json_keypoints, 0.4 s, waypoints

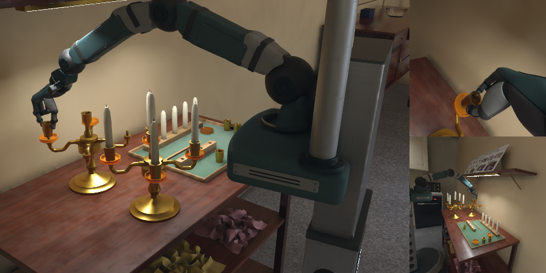R 804 31 984, 0 1 -100, 100 1 0, 15, tips 15 25 124, 15 66 125, 7 44 63. Base. Camera -178 981 1503, 38 -83 -40, -90 -43 2
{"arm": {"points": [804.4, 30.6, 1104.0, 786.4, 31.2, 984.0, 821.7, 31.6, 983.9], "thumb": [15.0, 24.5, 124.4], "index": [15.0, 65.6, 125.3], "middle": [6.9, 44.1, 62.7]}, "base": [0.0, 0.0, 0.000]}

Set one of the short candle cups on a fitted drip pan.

{"arm": {"points": [804.6, 30.6, 1093.6, 794.2, 31.6, 973.7, 814.5, 31.8, 973.6], "thumb": [15.9, 39.2, 120.6], "index": [17.1, 51.8, 121.4], "middle": [6.9, 44.1, 62.6]}}
